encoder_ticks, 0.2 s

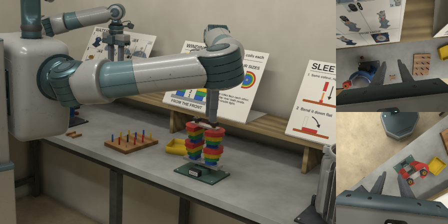R joints 115 59 -101 115 -75 93 85, 519 -334 259, 1 0 -100, 50 87 0, 42. L joints 99 58 -83 98 97 -104 -121, 591 393 263, 0 0 -100, 30 -96 0, 42. Torso joints 678. Base. Camera -483 -1404 707, 58 76 -29, 80 -60 5
3352,2724,895,3362,1194,3109,3017,42,3178,2707,1105,3166,3153,866,668,42,678,0,0,2048

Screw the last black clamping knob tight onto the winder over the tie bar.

3392,2810,882,3426,1207,3139,3000,42,3178,2706,1104,3166,3152,866,668,42,678,0,0,2048
